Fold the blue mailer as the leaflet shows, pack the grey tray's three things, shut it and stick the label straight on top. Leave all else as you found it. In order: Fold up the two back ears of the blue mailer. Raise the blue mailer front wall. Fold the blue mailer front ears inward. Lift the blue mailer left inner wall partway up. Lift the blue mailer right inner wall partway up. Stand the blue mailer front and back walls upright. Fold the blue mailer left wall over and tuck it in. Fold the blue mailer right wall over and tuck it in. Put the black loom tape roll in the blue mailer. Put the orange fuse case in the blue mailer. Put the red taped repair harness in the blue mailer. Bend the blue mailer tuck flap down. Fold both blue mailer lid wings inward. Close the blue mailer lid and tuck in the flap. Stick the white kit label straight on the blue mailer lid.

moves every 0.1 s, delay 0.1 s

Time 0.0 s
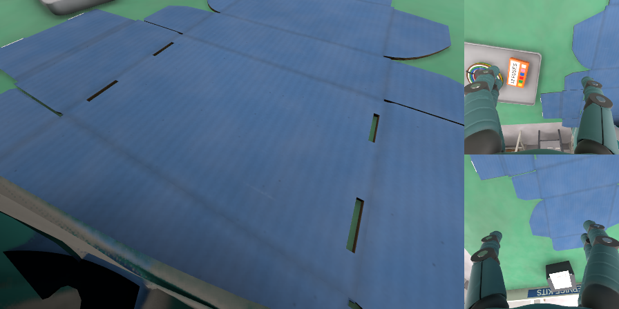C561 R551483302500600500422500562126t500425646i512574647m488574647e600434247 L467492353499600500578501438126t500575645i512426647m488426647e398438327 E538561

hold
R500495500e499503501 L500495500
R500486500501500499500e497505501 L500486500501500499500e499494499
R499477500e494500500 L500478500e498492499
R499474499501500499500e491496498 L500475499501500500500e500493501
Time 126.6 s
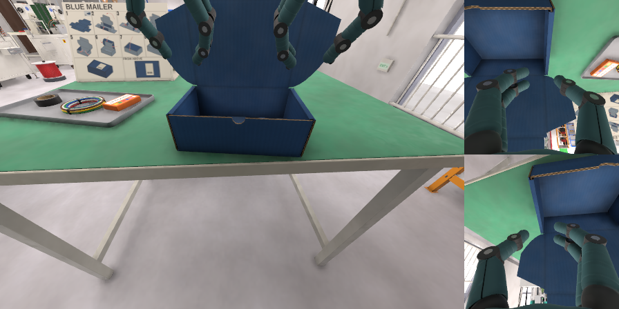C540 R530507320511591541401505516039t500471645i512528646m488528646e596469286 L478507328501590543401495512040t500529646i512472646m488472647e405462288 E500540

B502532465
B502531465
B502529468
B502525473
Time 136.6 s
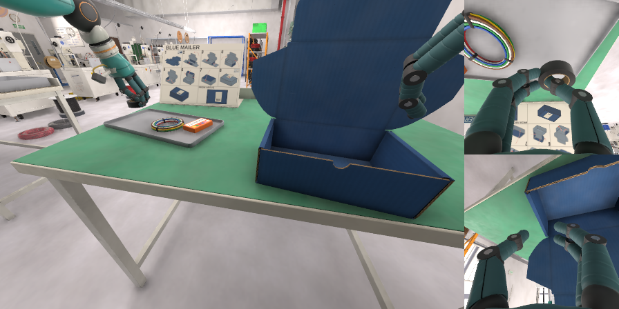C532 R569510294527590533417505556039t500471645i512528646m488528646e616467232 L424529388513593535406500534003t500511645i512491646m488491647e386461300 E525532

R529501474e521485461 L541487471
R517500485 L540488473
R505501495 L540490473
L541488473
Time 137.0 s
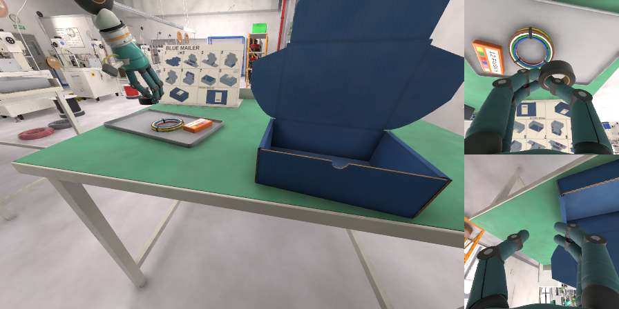C532 R579510286527590533417504556039t500471645i512528646m488528646e622463221 L441523376512593535406499534003t500511645i512491646m488491647e386458300 E525532

L541488472e507496506
L541488472e511497509
L542490472
L542491472500500499500
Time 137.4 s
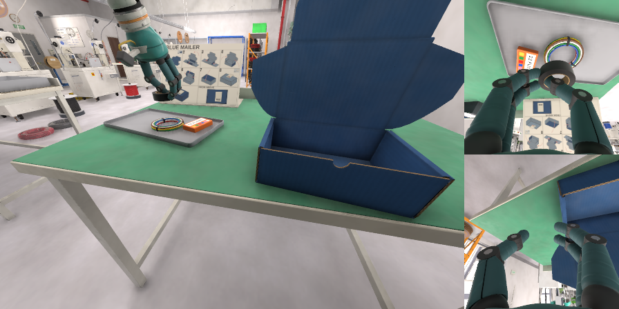C532 R579510286527591533417505556039t500471645i512528646m488528646e622463221 L459518363512593535406499534003t500511645i512491646m488491647e391458304 E525532

L541494472
L541494472
L542496471
L542497471
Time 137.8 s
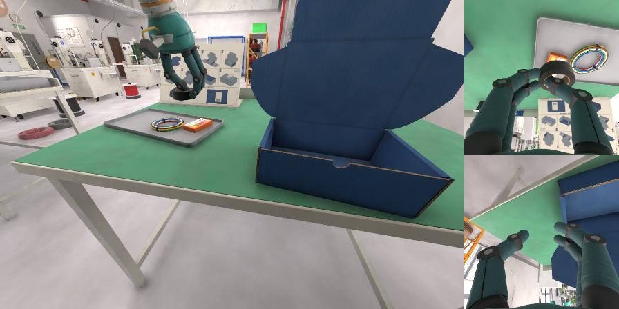C532 R579510286527591532417505556039t500471645i512528646m488528646e622463221 L475515352512593536406500533003t500511645i512491646m488491647e398460309 E525532

L542498471e535505517
L542500471499500499500e537504515
L542501471
L541503471
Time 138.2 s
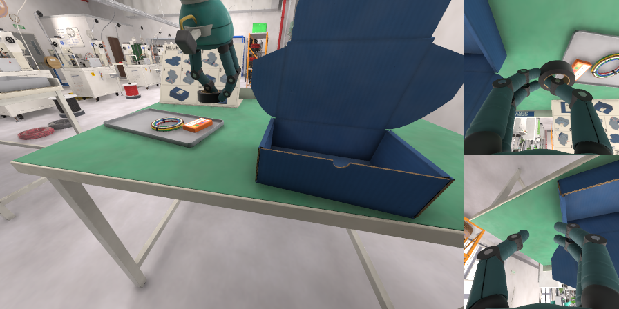C532 R579510286527590533417505556039t500471645i512528646m488528646e622463221 L496514338513593535406500533003t500511645i512491646m488491647e417464317 E525532

L541505471
L541504471
L541504471
L541504471
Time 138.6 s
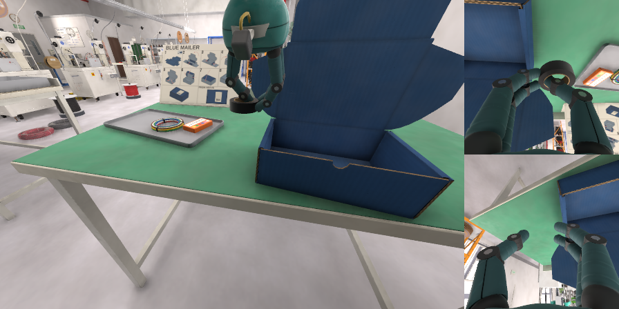C532 R579510286527591532417505556039t500471645i512528646m488528646e622463221 L515516325513593535406500533003t500511645i512491646m488491647e438468321 E525532

L541505471
L542505471
L538505473e545501492
L523503483
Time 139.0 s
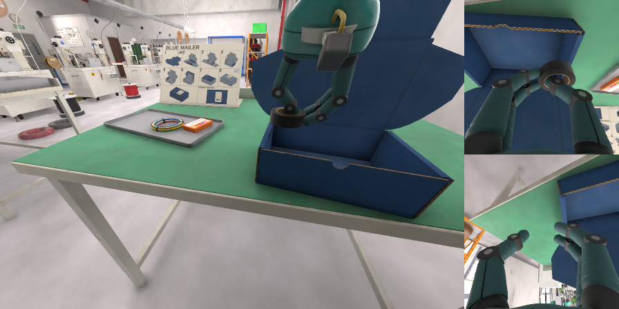C532 R579510286527591532417505556039t500471645i512528646m488528646e622463221 L533518312512593535406500533003t500511645i512491646m488491647e459470318 E525532

hold
hold
hold
L500500500
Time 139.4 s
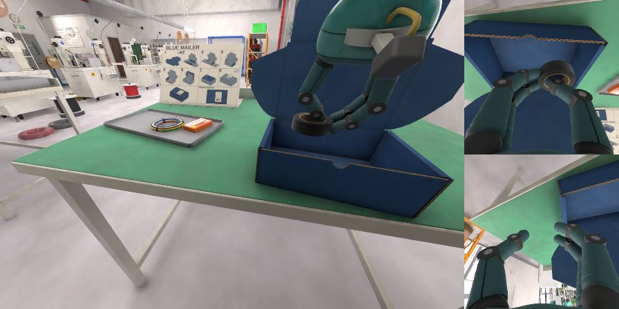C532 R579510286527591533417505556039t500471645i512528646m488528646e622463221 L537519310513593535406500533003t500511645i512491646m488491647e461470318 E525532

R501500500
R501500500
R501499500
hold
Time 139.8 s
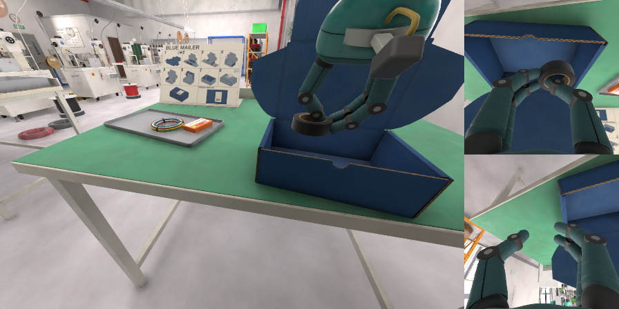C532 R579510286527591533417505556039t500471645i512528646m488528646e622463221 L537519310513593535406500533003t500511645i512491646m488491647e461470318 E525532

R501500500
hold
hold
L502514504
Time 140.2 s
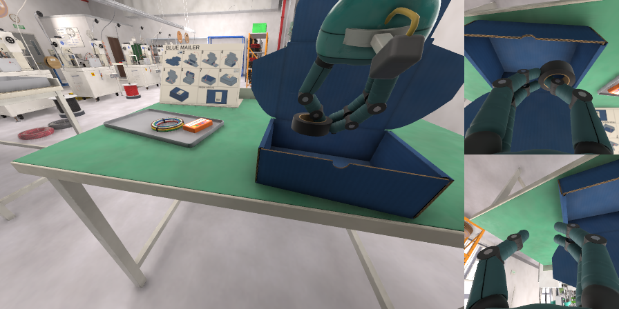C532 R579510286527591533417505556039t500471645i512528646m488528646e622463221 L537519310513593535406500533003t500511645i512491646m488491647e461470318 E525532

L503529508
L502535506
L501534503
L501532501
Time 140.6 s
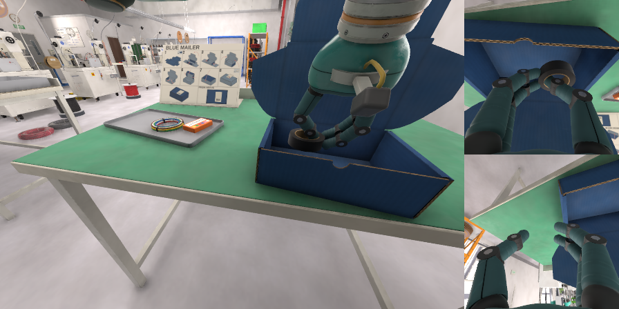C532 R579510286527591532417505556039t500471645i512528646m488528646e622463221 L537531312512593535406500533003t500511645i512491646m488491647e461477317 E525532

L500529500
L500523500
L500516500
L500508500
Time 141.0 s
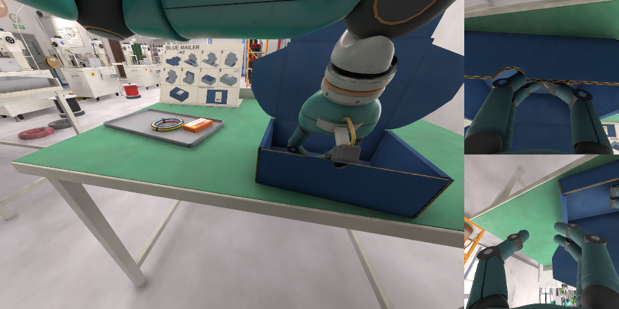C532 R579510286527591533417505556039t500471645i512528646m488528646e622463221 L538542312513593535406500533003t500511645i512491646m488491647e461483316 E525532

L500503500
hold
hold
Lt500495498i500504498m500505498
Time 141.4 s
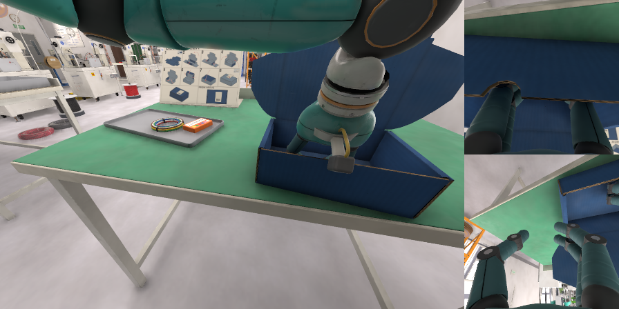C532 R579510286527591533417505556039t500471645i512528646m488528646e622463221 L538544312513593535406500533003t500511645i512491646m488491647e460484316 E525532

Lt500498499i500501499m500502499
Lt500501500i500499500m500499500
Lt500502500i500498500m500498500
Lt500503500i500497500m500496500
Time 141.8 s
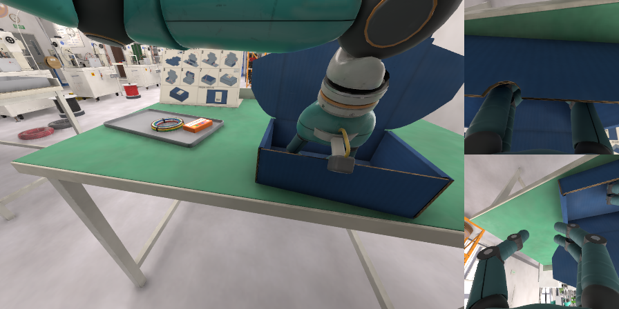C532 R579510286527591533417505556039t500471645i512528646m488528646e622463221 L538544312513593535406500533006t500513646i512490646m488490647e460484316 E525532

Lt500504500i500496500m500496500
Lt500506500i500493500m500492500
Li500494500
hold
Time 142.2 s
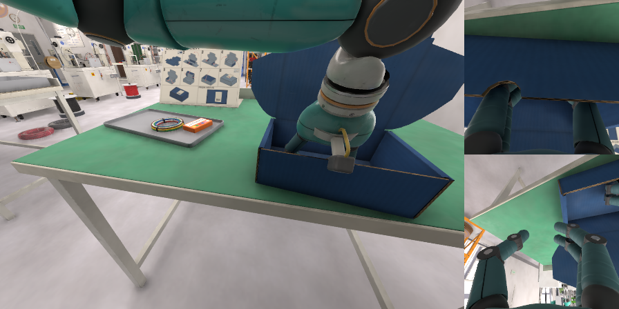C532 R579510286527591533417505556039t500471645i512528646m488528646e622463221 L538544312513593535406500533018t500519646i512484646m488483647e460484316 E525532

hold
Li500499500
hold
L500497500
L500486500
L500473500
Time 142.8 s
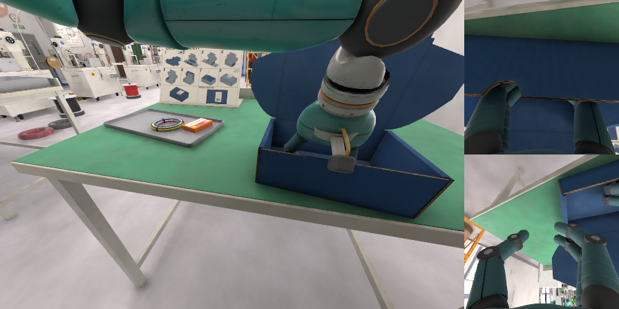C532 R579510286527591533417505556039t500471645i512528646m488528646e622463221 L538544312513593535406500533021t500520646i512482646m488481647e460484316 E525532

L500467501
L500466500
L499461495e502476503
L497459490
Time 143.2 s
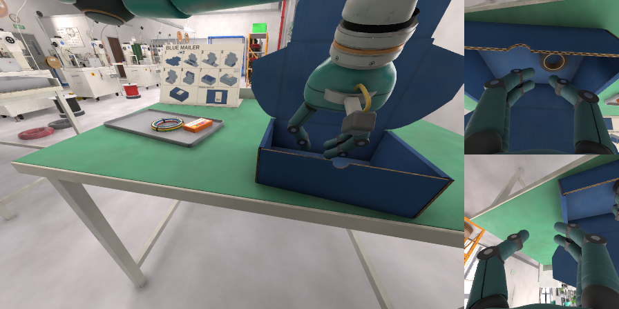C532 R579510286527591533417505556039t500471645i512528646m488528646e622463221 L537528312513593535406500533021t500520646i512482646m488481647e461474317 E525532

L497474493
L499492498
L500500500
hold
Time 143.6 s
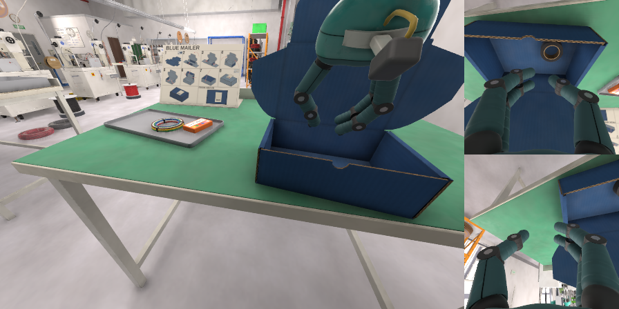C532 R579510286527591532417505556039t500471645i512528646m488528646e622463221 L537519310513593535406500533021t500520646i512482646m488481647e461470318 E525532

L497501502t500504500i500496500m500496500
L483501515499502501500t500512500i500487500m500488500
L469501529498503501500t500520500i500480500m500480500
L462501535497504501500t500524500i500476500m500476500
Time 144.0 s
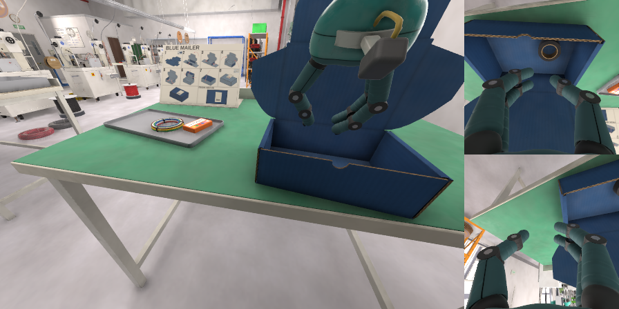C532 R579510286527591533417505556039t500471645i512528646m488528646e622463221 L533519312512593535406500535030t500524646i512477646m488477647e457470319 E525532

L461501535497504502500
L461501535498504502500
L462501535498504501500
L461502535498503501500
